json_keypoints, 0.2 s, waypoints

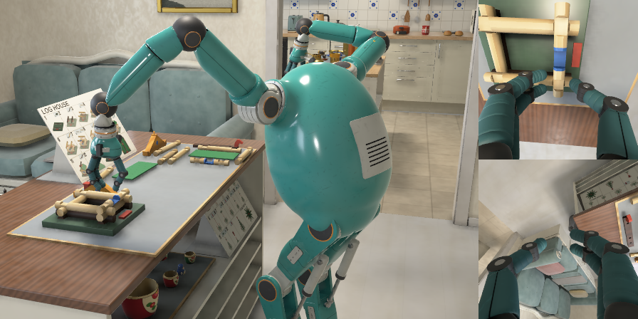R 405 -399 285, 27 -12 -95, 1 99 -12, 32, tips 0 -25 145, 12 24 147, -12 24 147. L 264 646 130, 6 0 -100, -90 -42 -5, 31, tips 0 24 145, 12 -24 147, -12 -24 147. Base. Camera -1017 1465 669, 65 -70 -30, -73 -68 -1
{"right": {"points": [371.7, -384.8, 399.3, 404.3, -424.7, 287.8, 405.0, -373.0, 281.7], "thumb": [0.0, -25.1, 145.4], "index": [11.5, 24.1, 146.8], "middle": [-11.5, 24.1, 146.8]}, "left": {"points": [257.0, 646.4, 249.5, 241.5, 635.2, 128.3, 287.5, 656.8, 131.1], "thumb": [0.0, 24.2, 145.4], "index": [11.5, -23.6, 146.9], "middle": [-11.5, -23.9, 146.9]}, "base": [0.0, 0.0, 0.000]}

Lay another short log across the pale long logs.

{"right": {"points": [371.7, -384.9, 399.3, 404.2, -424.7, 287.9, 405.0, -373.1, 281.7], "thumb": [0.0, -25.0, 145.4], "index": [11.5, 24.0, 146.9], "middle": [-11.5, 24.0, 146.9]}, "left": {"points": [257.0, 646.4, 249.3, 241.3, 635.2, 128.1, 287.5, 656.9, 130.9], "thumb": [0.0, 24.4, 145.4], "index": [11.5, -23.7, 146.9], "middle": [-11.5, -23.8, 147.1]}, "base": [0.5, 0.0, -0.012]}
